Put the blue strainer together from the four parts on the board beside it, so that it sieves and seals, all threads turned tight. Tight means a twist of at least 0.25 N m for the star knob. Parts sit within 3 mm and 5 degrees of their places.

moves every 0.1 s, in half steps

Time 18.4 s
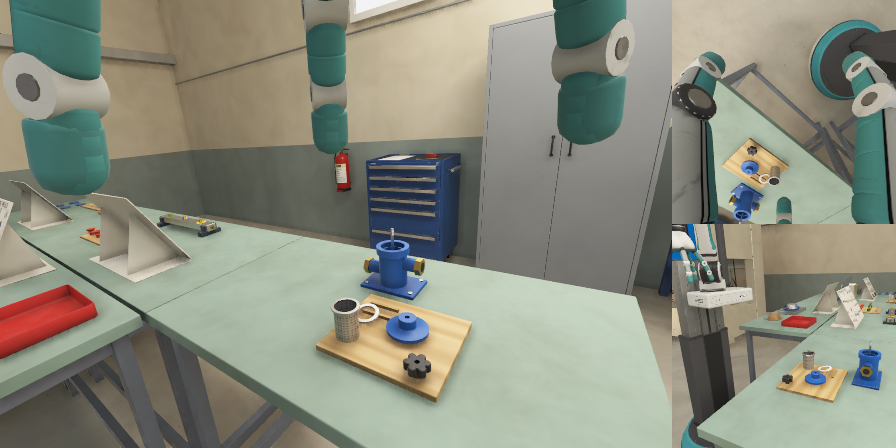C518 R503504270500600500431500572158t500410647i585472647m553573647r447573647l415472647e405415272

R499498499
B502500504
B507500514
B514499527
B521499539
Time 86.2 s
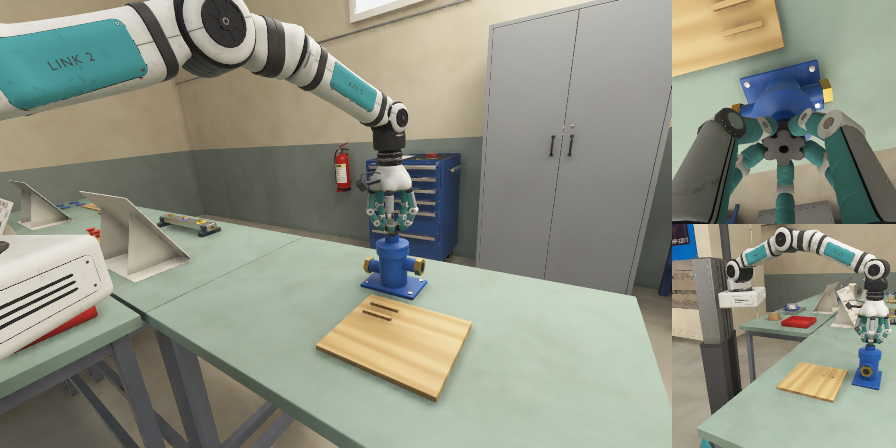C518 R530565436500600500532500595036t500476647i521491647m517519647r485524647l474492647e460470370

R500498500501604499500i488508493m487489493r508485493
R500498500500604500500
R500498500500602500500
R500498500501602499500
R501498499501602499500
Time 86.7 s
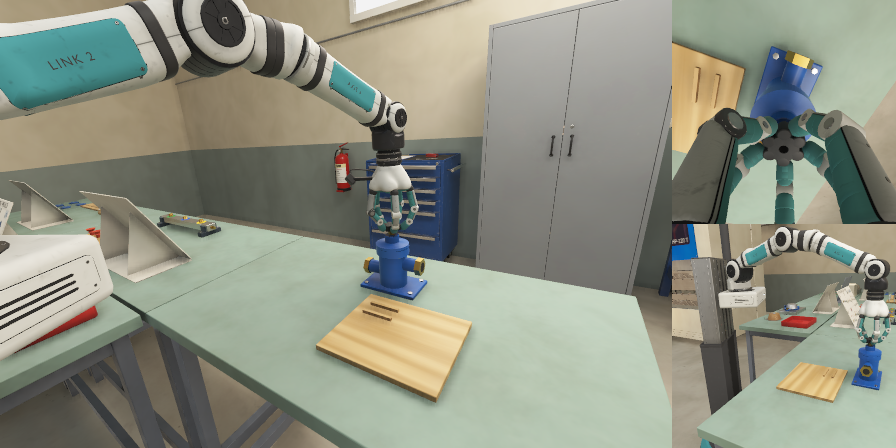C518 R530565437501600500597499526036t500476647i521492646m516520647r484523647l474491647e459470370

R500498497500602500500
R500498497500602500500
R500498497501602499500
R500498497501604499500
R500498497500604500500
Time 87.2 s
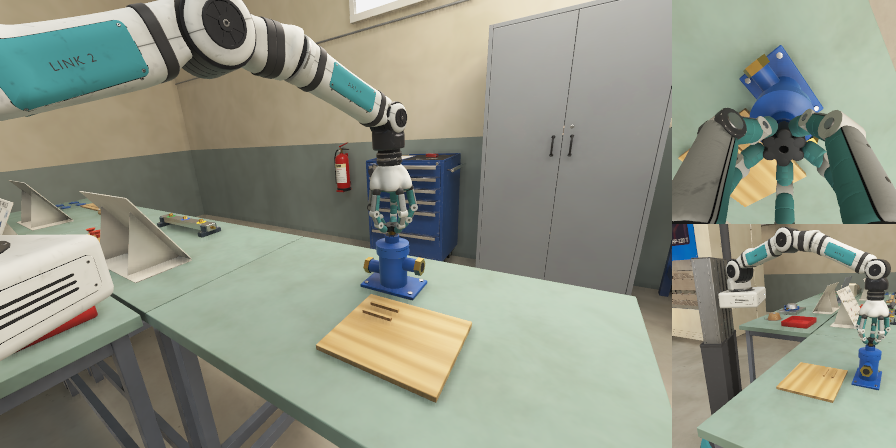C518 R530565437501600499575499434036t500476647i521492646m516520647r484523647l474491647e460470371

R500498497500602500500
R499498496501602499500
R497498497501602499500
R497498497500602500500i489507494m487489492
R497498497500602500500
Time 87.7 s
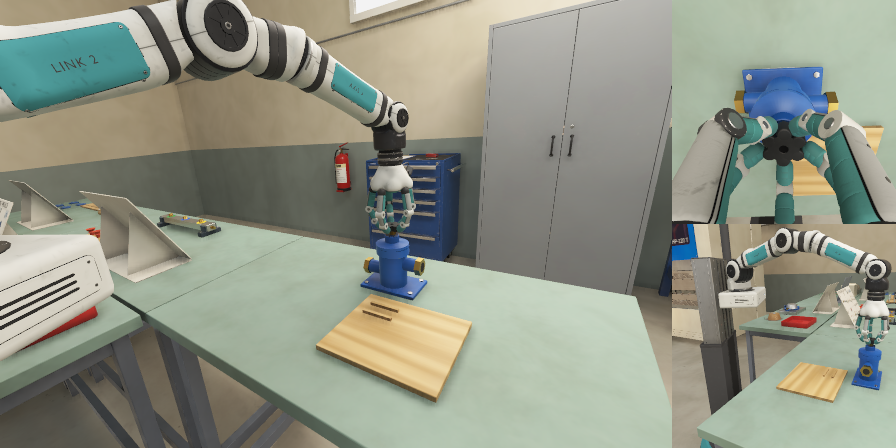C518 R531565437500600499487499401036t500476647i521492646m516520647r484523647l474491647e460471371

R497498497501602499500
R497498497501584499500
R497498497500542500500
R496498498500512500500l516507492
hold
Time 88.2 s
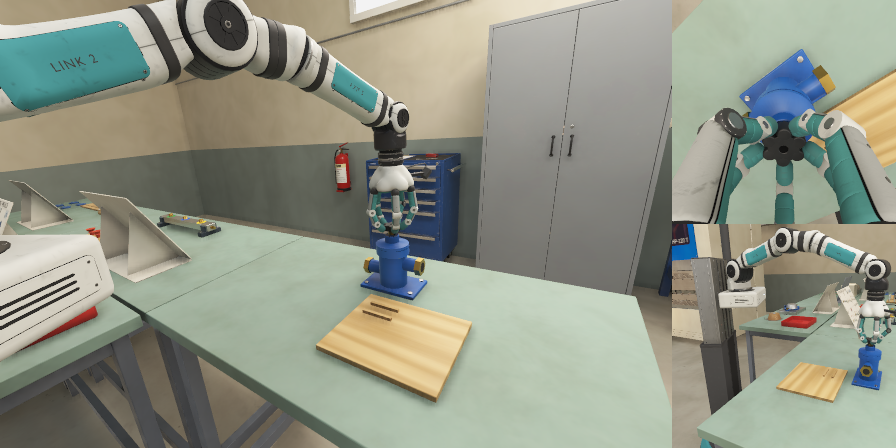C518 R531565437500600500442500418036t500476647i521492646m516520647r484523647l474492647e460471370

hold
R496498498500498500500t500506497i494504497m493494496r505491496l509504496
Rt500501500i499500500m499499500r501499500l501500500
R496498498500498500500t500499500i501500500m500501500r500501500l499500500
R496498498500496500500r500501500
R497498500500494500500t500499499i501500499m500501499r499501499l499500499
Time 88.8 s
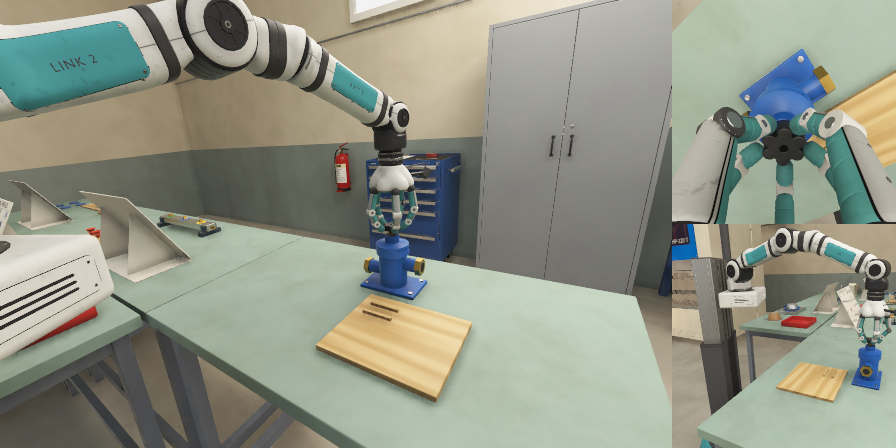C518 R531565437499600500444499417039t500474647i523492647m517521647r483525648l472491647e460471370

R497498500500488500500m500501500
R496498498500472500500t500496500i504498500m502504500r497503500l496499500
R497498497501452499500t500491500i510497500m504507500r496505500l493498500
R497496497501426499500t500490500i512496500
R497496497499406499500t500493500i508498500m502503500r498502500l496499500
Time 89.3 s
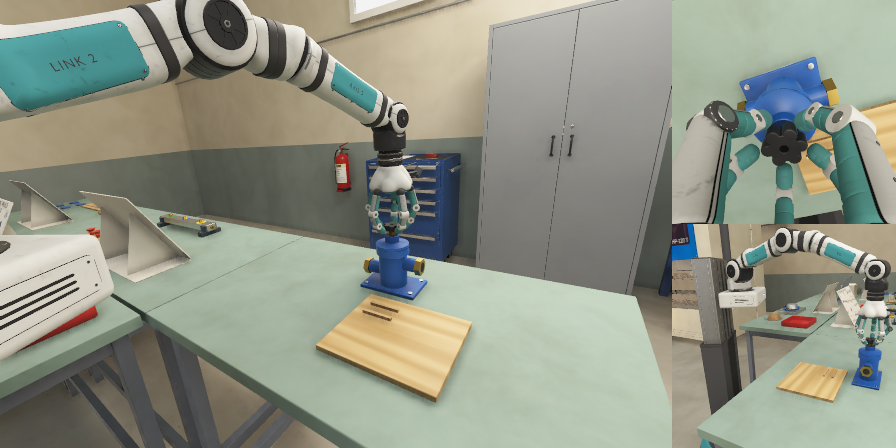C518 R530565437500600500478500402053t500466647i531490647m520527647r480529647l467489647e460470370

R499496499499400499500t500499500i503499500r500499500l499500500
R499498499500398500500i499501500l501500500
R499498499500398500500
R497498497500398500500
R497496497500398500500
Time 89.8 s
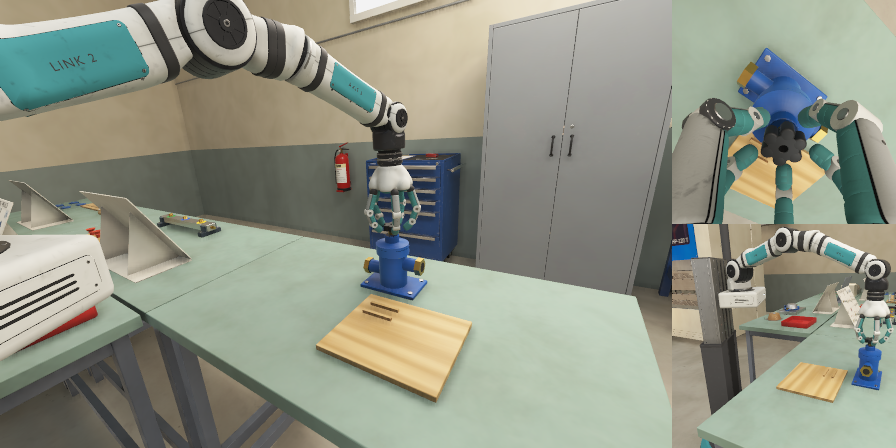C518 R531566437501600499568499427054t500465647i533489646m520528647r479528647l467489647e460470370

R499496499500398500500
R499498499500398500500
R497498497500398500500
R497498497500398500500
R499496499500398500500
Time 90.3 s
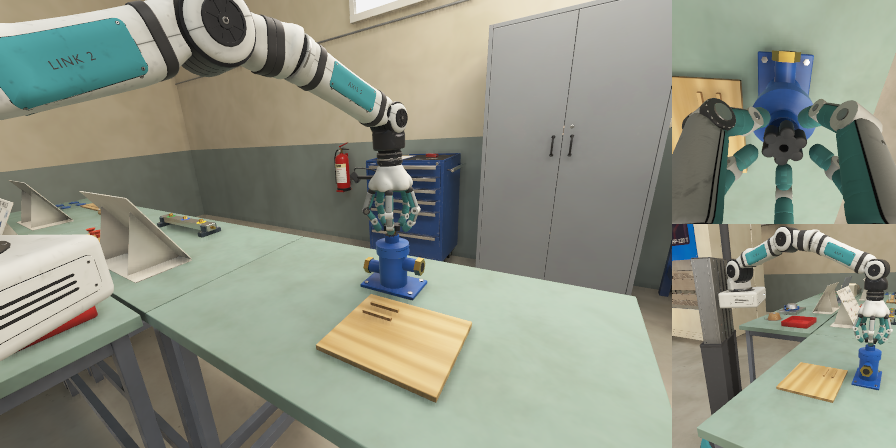C518 R531565436501600500599499516053t500465647i533490646m520528647r480528647l467489647e460469370

R499498499500396500500
R499498499500396500500
R497498497500398500500
R497496497500398500500
R496496498500398500500
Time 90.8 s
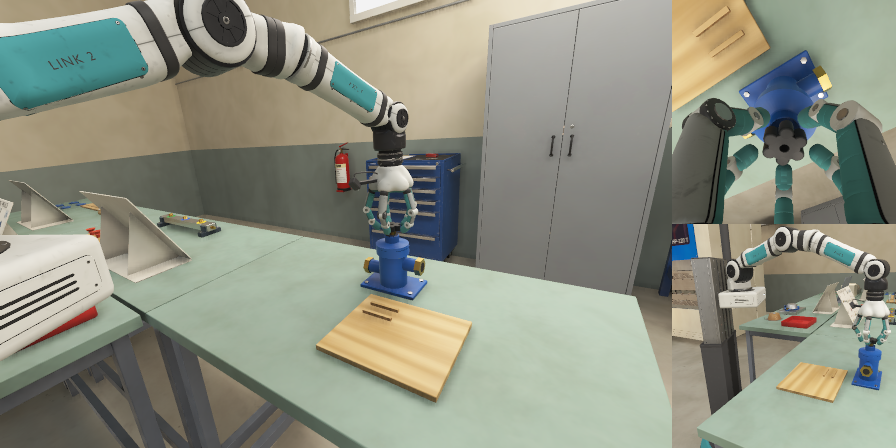C518 R531565436500600501541499591053t500465647i533490646m520528647r480528647l467489647e460470370

R497498500500398500500
R499498499500398500500
R499498499501398499500
R497498497501398499500
R497498497499398499500
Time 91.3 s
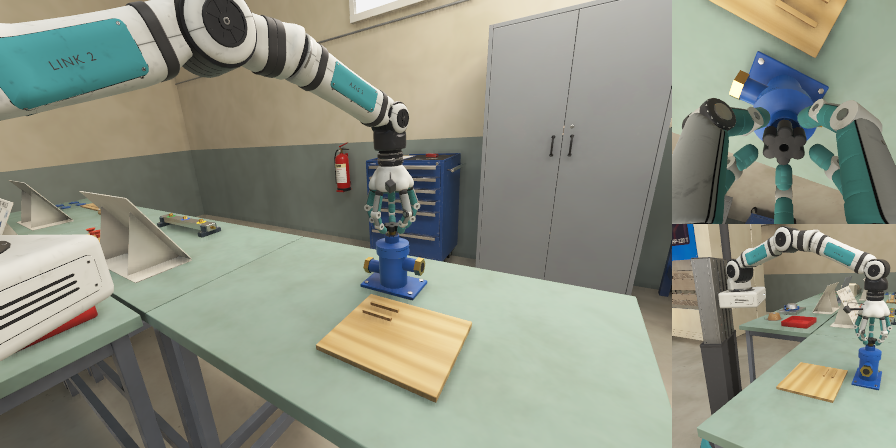C518 R530565437500600501447499585053t500465647i533490646m520528647r480528647l467489647e460470370

R499496499499398499500
R499498499500398500500
R497498497500398500500
R497498497500398500500
R497496500500398500500
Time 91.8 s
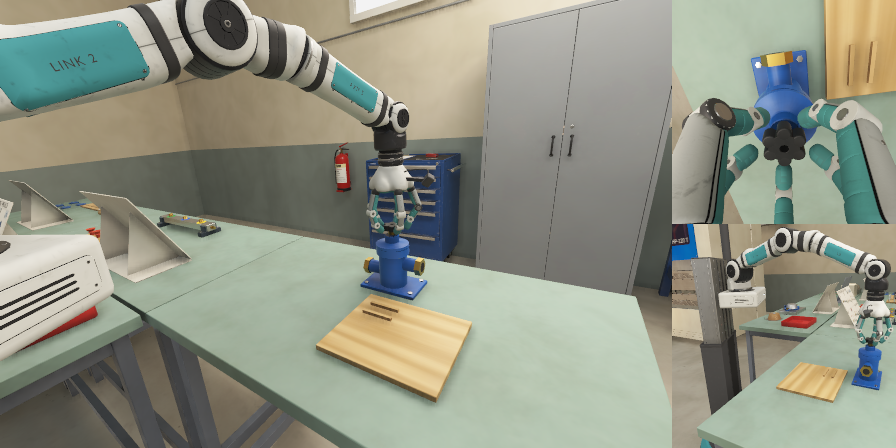C518 R531565436499600500400499503053t500465647i533490646m520528647r480528647l467489647e460470370

R499498499500398500500
R497498497501418499500
R497498497501458499500
hold
hold
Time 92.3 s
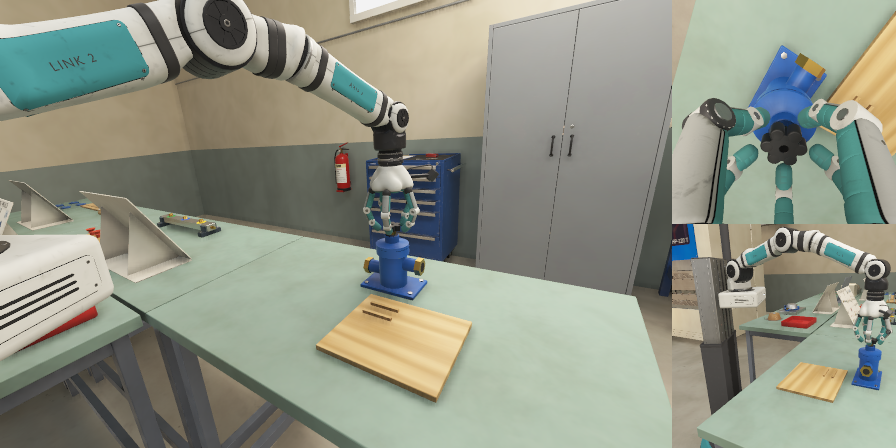C518 R531565436500600500415500448053t500465647i533490646m520528647r480528647l467489647e460470370

Rt500502500i499500500m498498500r502498500l501501500
R499496499500502500500t500505500i496501500m496495500r504495500l505502500
Rt500505500
R497498497500504500500t500505500i495501500m496495499r504495499l505502500
R496498498500506500500t500505500i495501500m496495499r504495499l505502500
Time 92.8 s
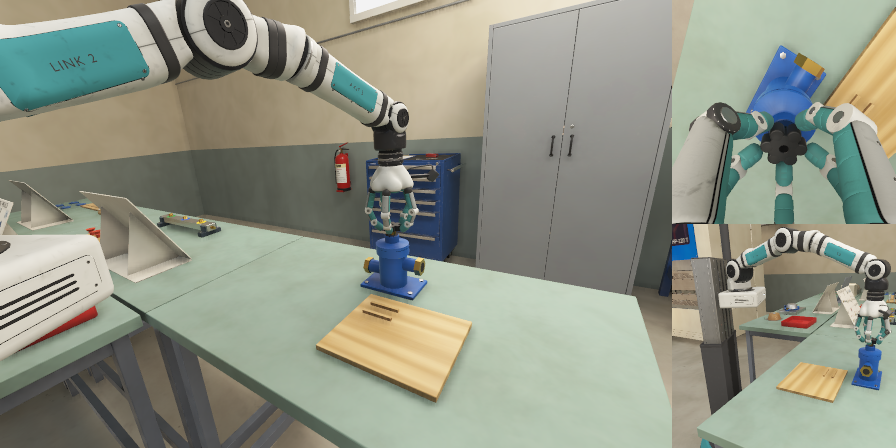C518 R531565436500600500413500450041t500471647i529491647m517523647r484523647l472491647e460470370

R497498500500510500500t500505500i495501500m499499500r503495500l505502500
R499498499500528500500t500501500i495502500r503496500l505501500
R497498497500550500500i500501500r500500499l505501500
R497498497500574500500t500505498i495502498m496494497r503496498l504501498
R497498497500592500500t500509496i490504495m493490495r506492495l509502495
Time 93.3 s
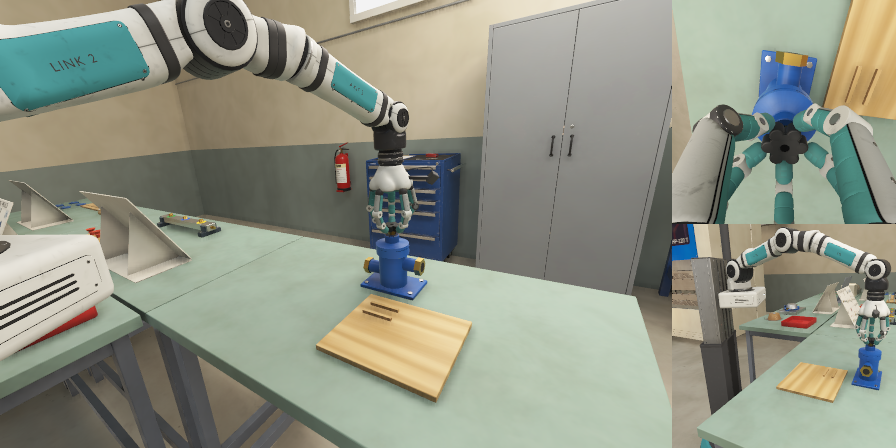C518 R531565437500600500400500495038t500473647i527491647m517523647r485520647l475493647e460470370

R497498497500600500500t500512495i485506493m490486493r509488494l513503493
R497498497500602500500i485506493
R497496497500604500500
R499496499500604500500r508490494
R497496500501602499500m492487493l513502494
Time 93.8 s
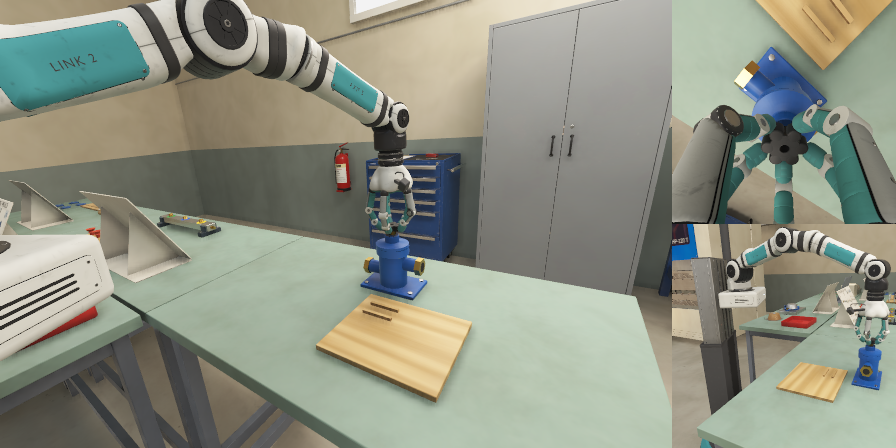C518 R531566436500600500440500580036t500473647i526491647m516522647r486519646l476493646e460470370

R497496500501602499500
R497496500500602500500
R499496499500602500500
R499496499500602500500
R499496499501604499500
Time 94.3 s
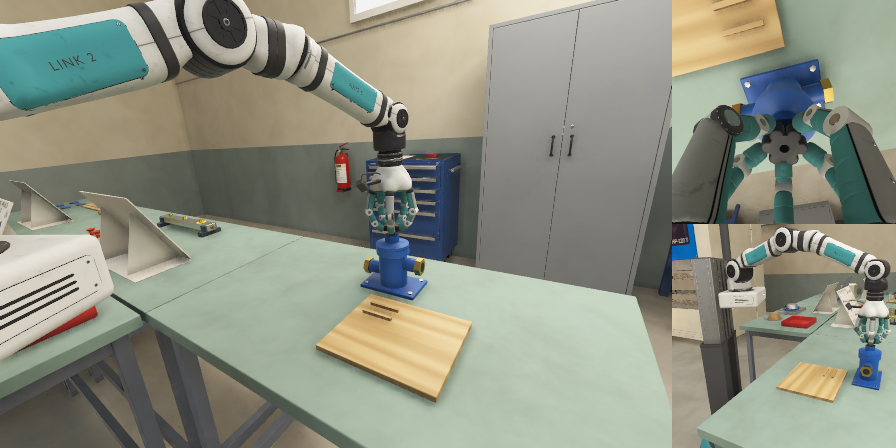C518 R531566436500600500533500595035t500473647i526491647m516522647r486519646l476493646e460470370

R499496499501604499500m493487493r509491494
R499496499500602500500
R499496499500602500500
R497496500501602499500
R499496499501602499500
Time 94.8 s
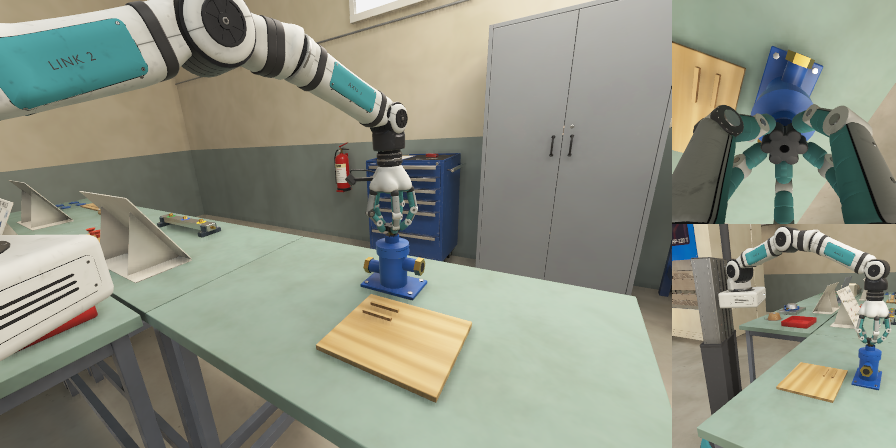C518 R530566436501600500597499526036t500473647i526491647m516521647r486519646l476493646e460470370

R499496499500604500500
R499496499500604500500
R499498499501602499500
R499496499501602499500r508492495l513501494
R499496499500602500500
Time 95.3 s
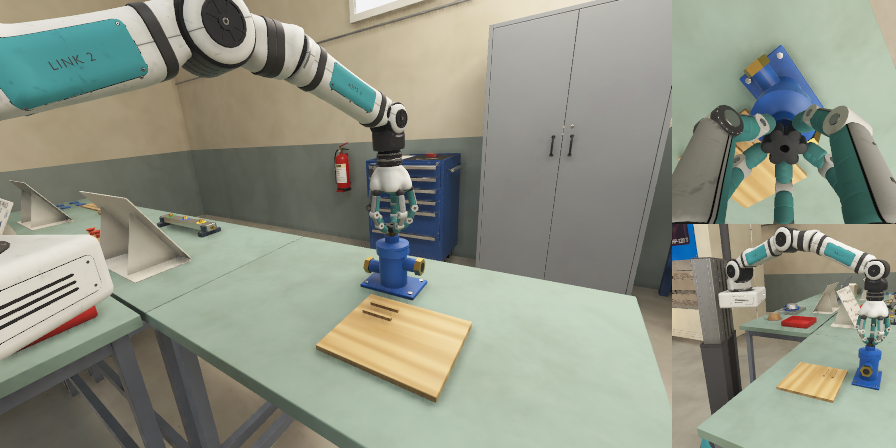C518 R530566436500600500575500434036t500473647i526491647m516521647r486519646l476493646e460470370

R499498499500602500500
R499498499500602500500
R499496499500604500500
R499496499500604500500
R499498499500602500500
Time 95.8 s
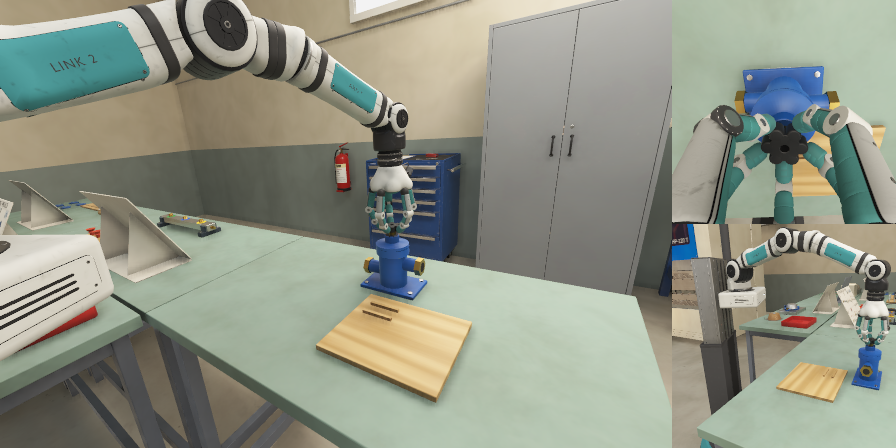C518 R530566437500600500486500401036t500473647i526491647m516522647r486519646l476493646e460471370

R500498497500602500500
R500496497500582500500
R499496499500542500500
hold
hold
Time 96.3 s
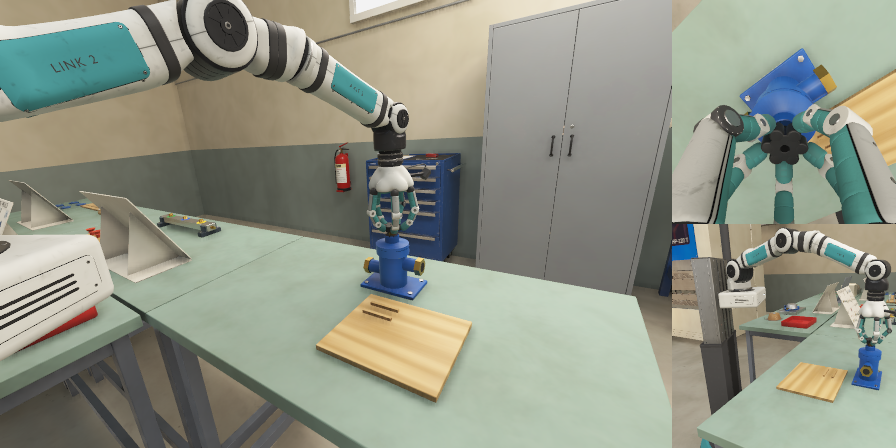C518 R530566437499600500442499418036t500473647i526491647m516522647r486519646l476493646e460471370

Rt500509496i488504494m495489495r507494496l510500496
Rt500504499i495502499m498496499r503498499l504500499
R497496497500498500500t500499500i501500500m500501500r500501500l499500500
hold
R497498497500494500500m501500499r500501499
R497498497500488500500t500499500i501500500m501500500r500501500l499499500
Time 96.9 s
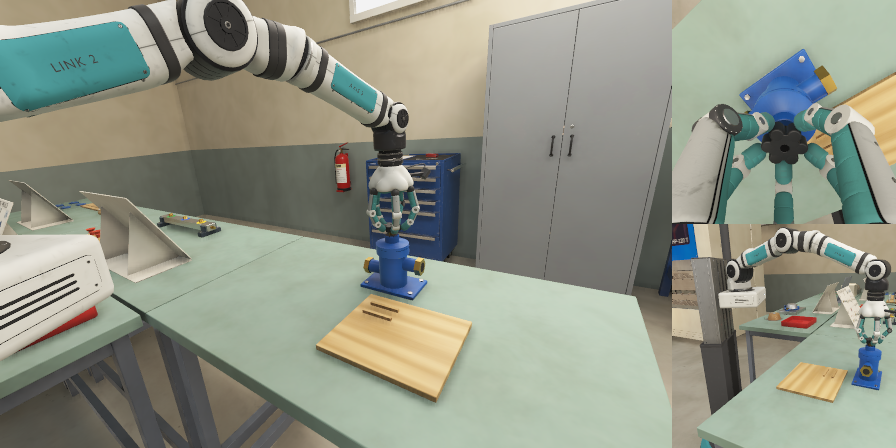C518 R530566437500600500446499416039t500472647i528491647m517524647r485520646l474492646e460471370

R499498499500472500500t500497500i502499500m502502500r499502500l498499500
R499498499500452500500t500493500i506498500m504505500r495507500l494498500
R497498497500426500500m505506500r495509500l494498500
R497498497500406500500t500497499i503499499m503503499r495509499l495498500
R499498499501398499500m501501500r498503500
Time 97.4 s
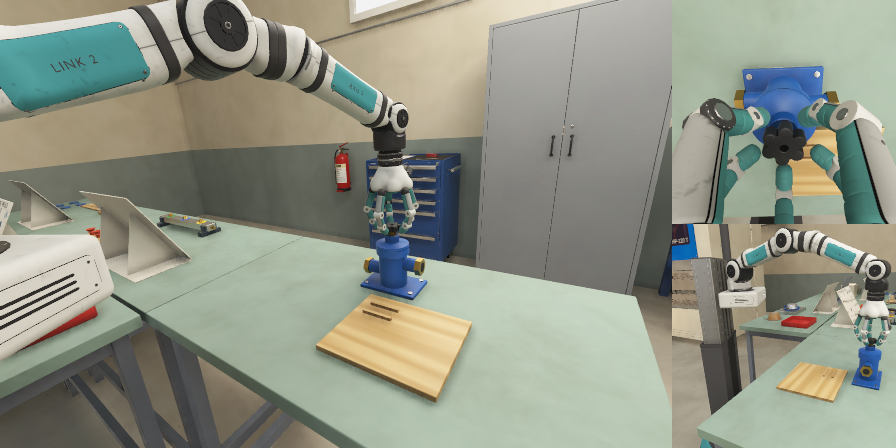C518 R531566437500600499507499400055t500465647i533489647m521529647r479529646l468490647e460471371

R499498499501396499500m499499500
R497496497500398500500r501498500
R497498497500398500500
R499498499500396500500r501499500
R499498499500396500500
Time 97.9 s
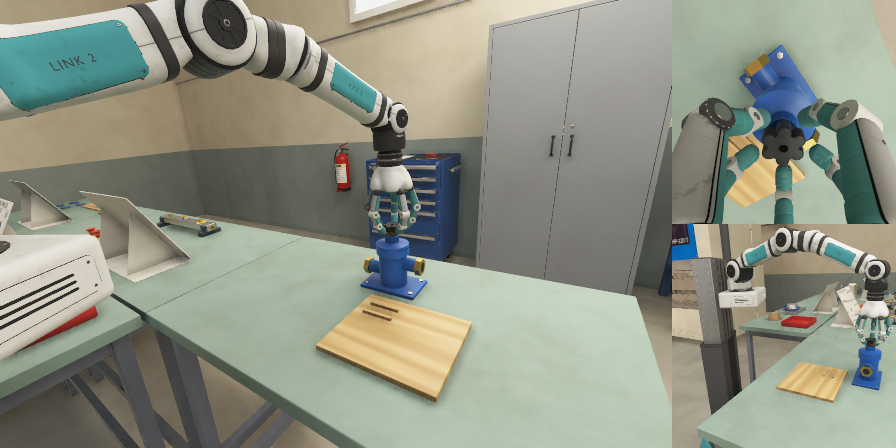C518 R531566437500600500587500451053t500466646i533489646m520528647r480528646l468490647e460470370

R497498497500398500500
R497498497500398500500
R499496499500396500500
R499496499500396500500
R497498497500398500500
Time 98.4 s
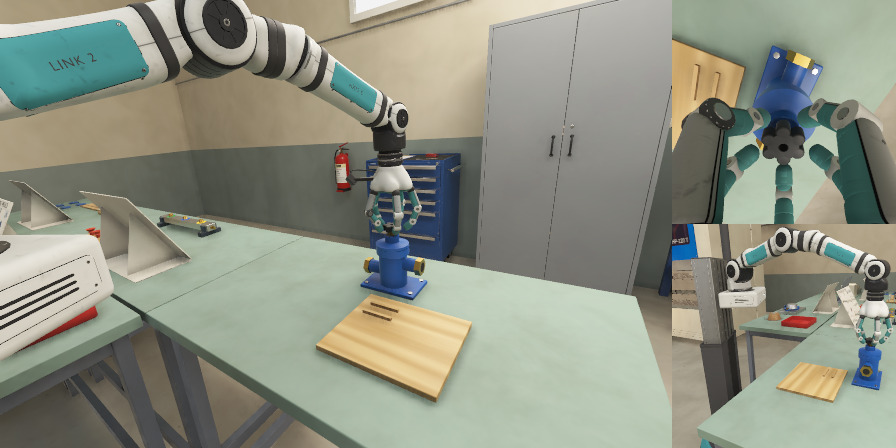C518 R531566437500600500589500546053t500466646i533489646m520528647r480528646l468490647e460470370

R497498497500398500500
R499498499501398499500
R497498500501396499500
R496496498499396499500
R497496497499398499500
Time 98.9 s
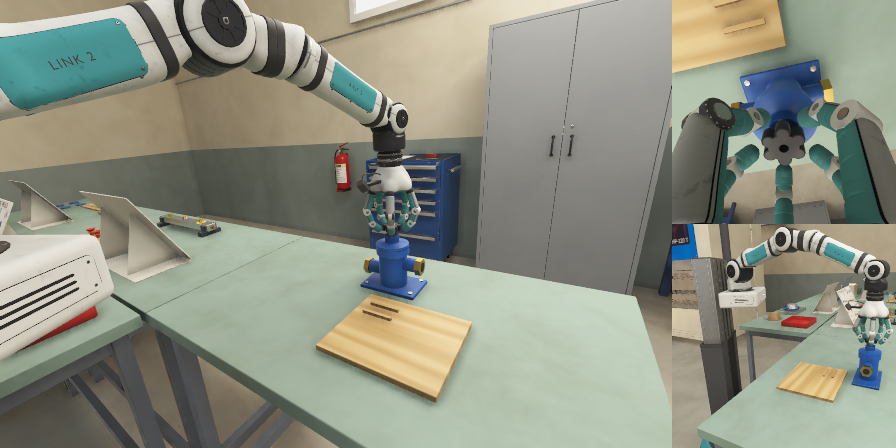C518 R530566437500600501511499599053t500466646i533489646m520528647r480528646l468490647e460470370

R499496499500398500500
R499498499500396500500
R497498497500404500500
R497498497500442500500
R499498499500480500500
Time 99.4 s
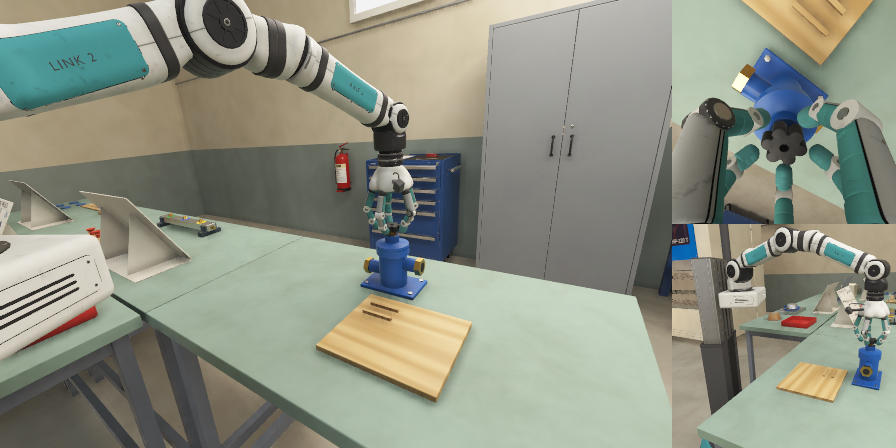C518 R531566437500600501440499580053t500466646i533489646m520528647r480528646l468490647e460470370

hold
hold
Rt500501500m499498500r501499500l502500500
Rt500504500i496501500m497496500r503497500l505501500
R497496497500502500500m497496500
R497496497500504500500t500504500m497496500r502496500l505502500
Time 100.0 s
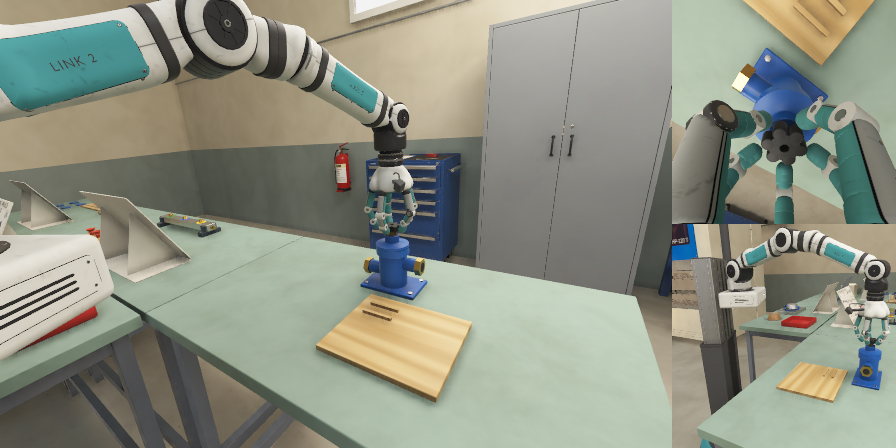C518 R531566437499600500440499580046t500469646i530490646m518524647r482525646l472490647e460470370

R497498497500506500500t500504500i496502500m497496500r502496500l505502500
R499498499501510499500t500504500m496495499r502496500l505502500
R499498499501528499500t500504500i496502500m500500499r503496500l505502500
R499498499500550500500t500502500i501500500l505502500
R499498499500574500500t500501500i499500500m498498499r501500500l501500500
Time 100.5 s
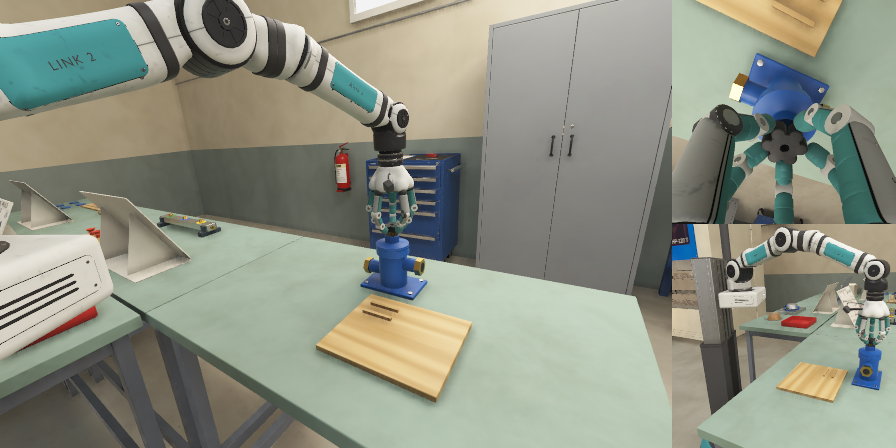C518 R531566436500600501466499594040t500473647i528490647m518524647r484521647l477493647e460470370

R497498500500594500500t500510495i485505493m488484492r509488493l515504492
R496498498500604500500t500519490i472510484m481474483r516478484l526507483
R496498498500606500500t500527483i463514474m476467473r521471475l535510473
R497496497500604500500m477468474r521473476l534510474
R496496498500604500500m478468474r521477478
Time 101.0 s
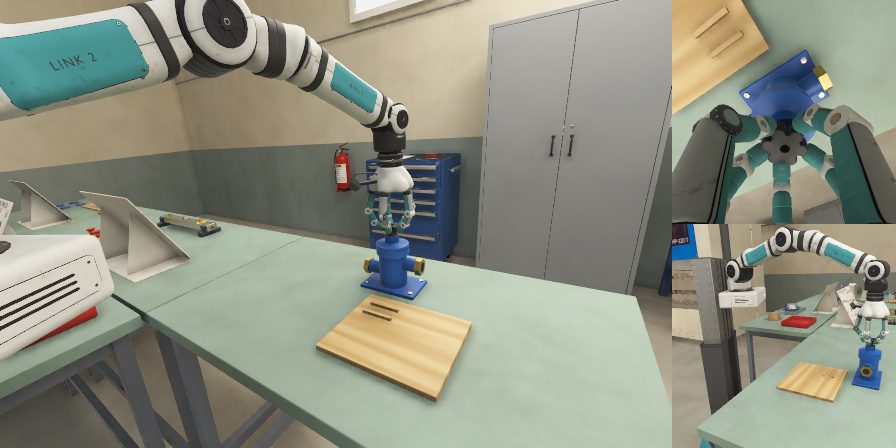C518 R531566436500600500560500580033t500475645i526491646m515522646r485516644l479494645e460470370

R497496500501604499500t500525485r522477479l533509476
R497496500501604499500m480467474
R497496500500606500500
R497496500500606500500
R499496501500604500500r523478479
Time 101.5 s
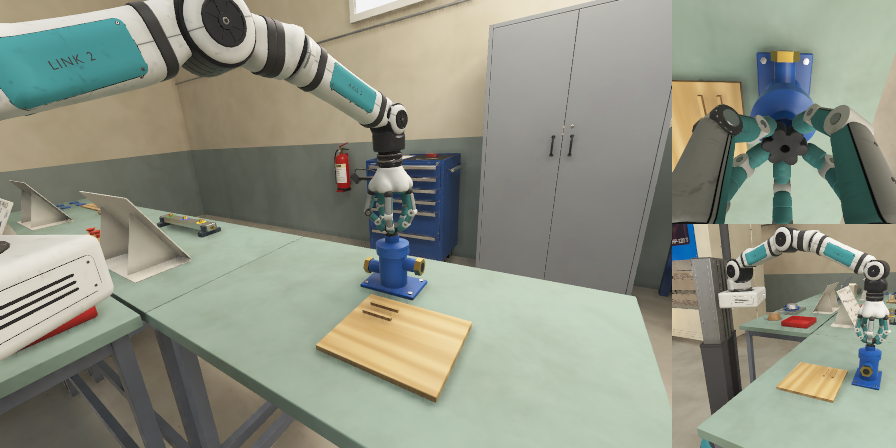C518 R530566436501600500600499493033t500475645i526491646m515522646r486517644l479494645e460470370

R499496501500604500500
R499496501500606500500
R500496500500606500500m480467474r522478479l533507476
R500496500500602500500
R501496501501594499500i465515475l533504476
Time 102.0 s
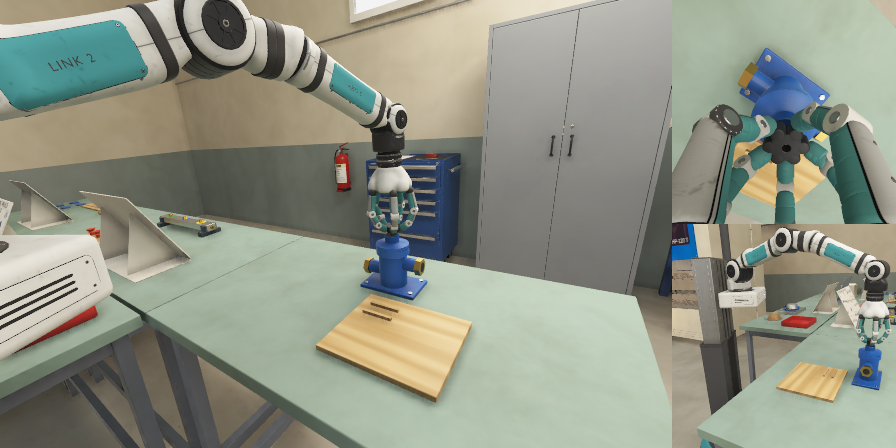C518 R530566436500600499551499414034t500475645i526488646m518520646r489519644l480497645e460470370

R501496501501582499500i465517475r519476480l533502477
R503496500500570500500i466519475m475469474r517475480l533499477
R504496499500558500500i466520475m474470474r515474481l533497478
R504494499500544500500i466521474m473471474r514474481l533495478
R504494499500530500500
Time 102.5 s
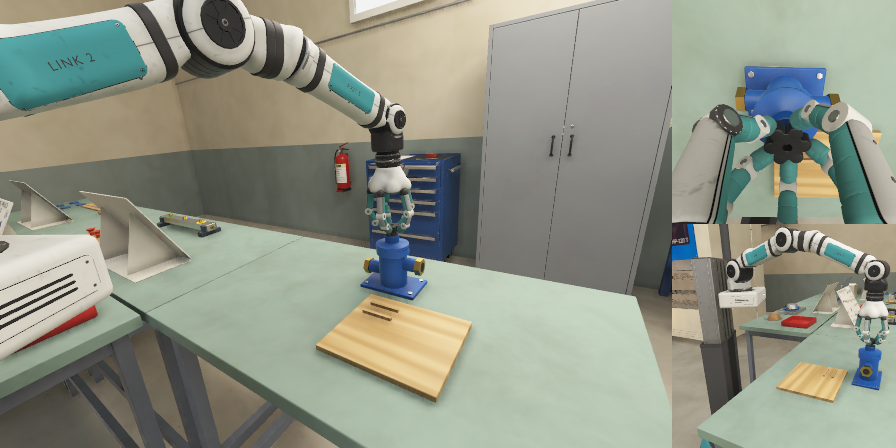C518 R530566437500600499501499400034t500475645i526487646m520519646r492520644l481499645e459470371

Ri466523474m472471474r513474481l533493478
hold
Rt501526485i466524474r512474481l533491478
Rt501526485i467525474m472472474l534490478
Rt500516492i475514485m482481487r508483490l523496487
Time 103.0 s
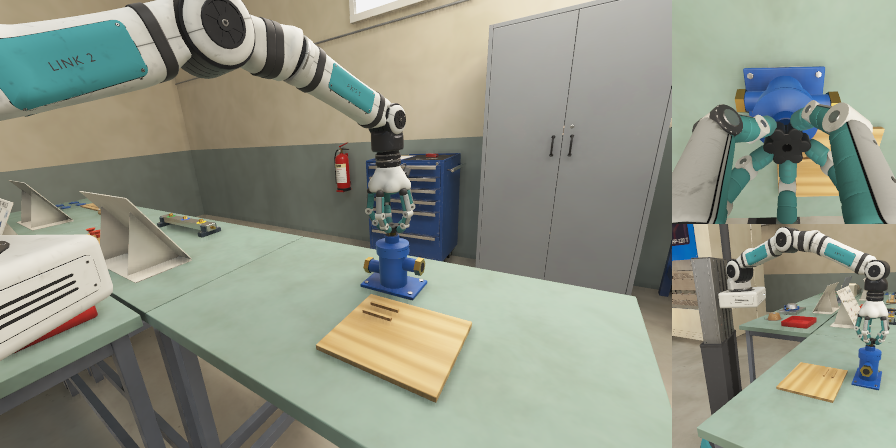C518 R530566437501600499499499400034t500475645i526487646m519520646r491519644l481498645e459470371

Rt500503499i496503499m497496499r502497499l504499499
Rt500499500i500499500m501500500r500501500l500501500
Rl500500499
Rt500500499i501500499m500500499r500500499l500499499
R503494497t500500499m500500499r501500499
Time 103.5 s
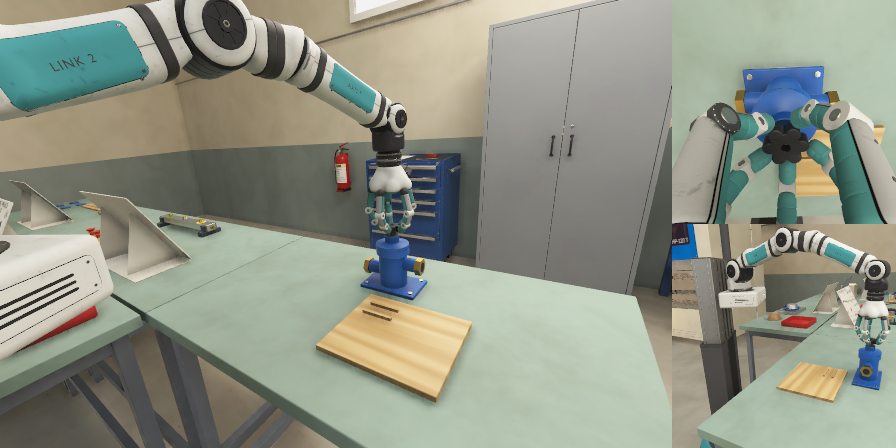C518 R530566437500600499497499400039t500472646i527486646m521521647r489522645l477499646e460470371

R503486497t500497499i505500500m502503500r499502499l499497499
R500466497t500491500i508500501m503508500r493508500l491493500
R494448497t500486501i511500501m504510501r488512501l484490500
R480436497500498500500t500486501i512499500m504511500r487513501l482489500
R456440500500496500500t500492501i509500500m503508500r491508501l488493501
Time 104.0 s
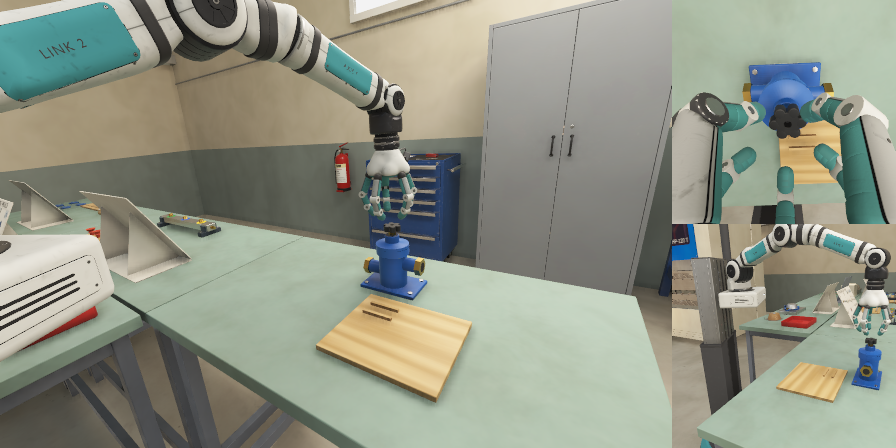C518 R528555437501600500497500400067t500457646i539486646m525531647r477534646l461488646e458464369

R421456501500490500500t500497500i505500500
R395474500500486500500i501501500
R388482502500486500500
R402486502501488501500m500501500
R429490501500490503500
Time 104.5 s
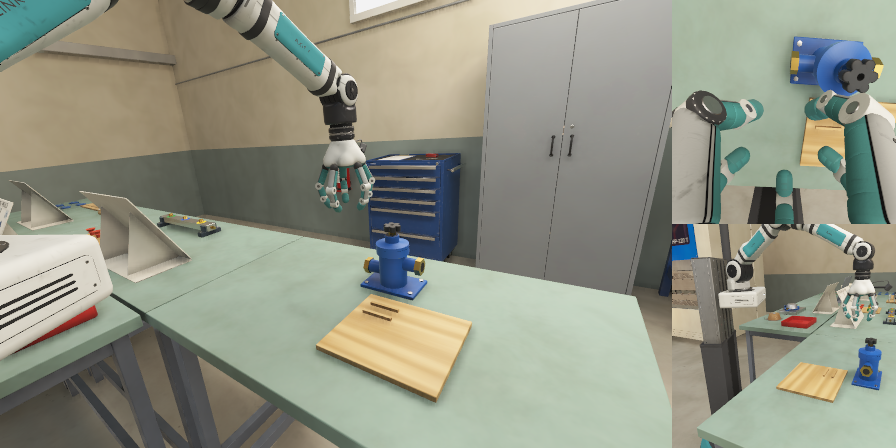C518 R502549438501600500509500400072t500456646i542486646m526535647r475535646l458486646e443444366

R458494499499494501500
R480498500
R494498497
hold
hold
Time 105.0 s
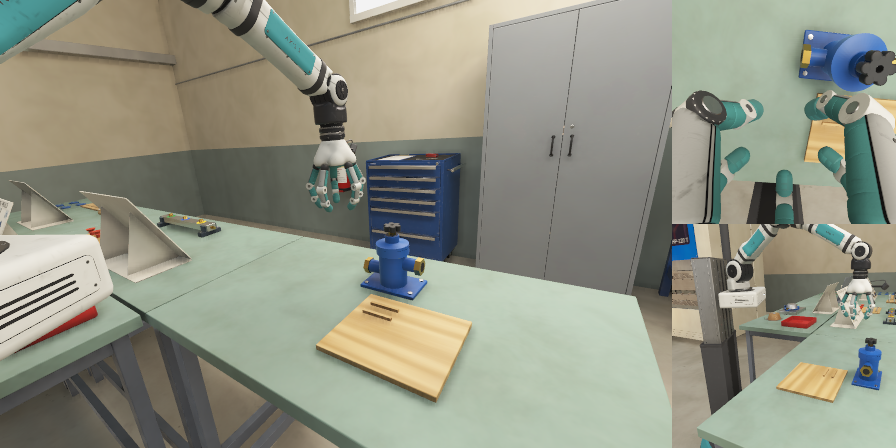C518 R498548438500600500510500401072t500456646i542486646m526535647r475535646l458486646e440442365

hold
hold
hold
hold
hold
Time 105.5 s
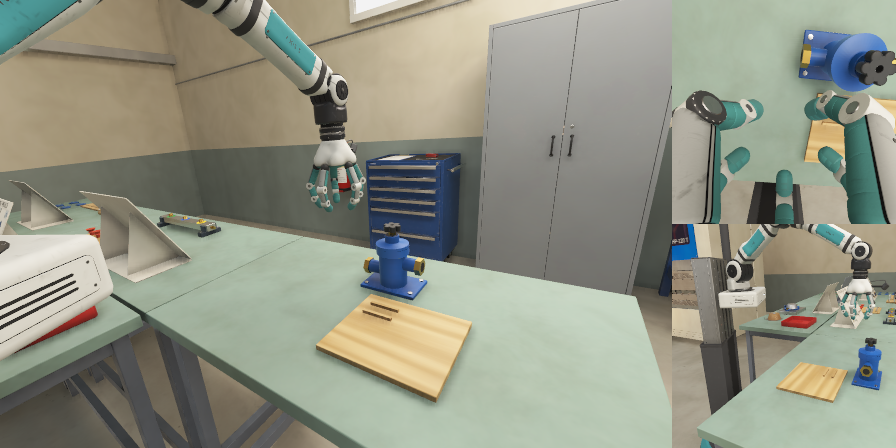C518 R498548438500600500510500401072t500456646i542486646m526535647r475535646l458486646e440442365

hold
hold
hold
hold
hold
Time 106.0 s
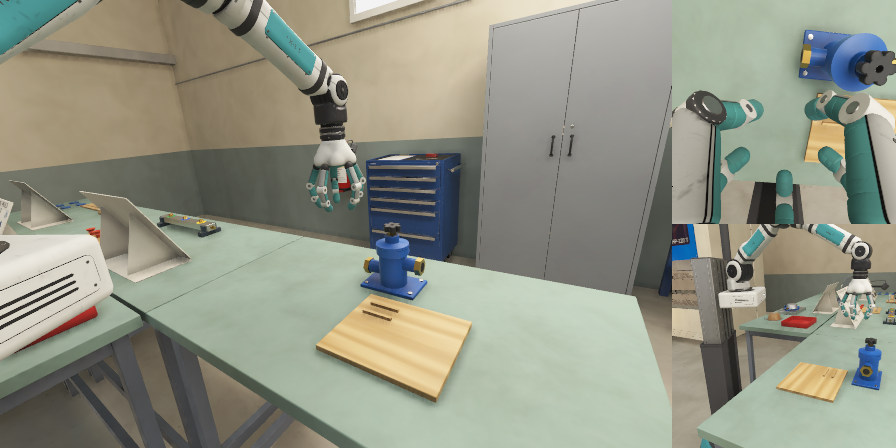C518 R498548438500600500510500401072t500456646i542486646m526535647r475535646l458486646e440442365

done
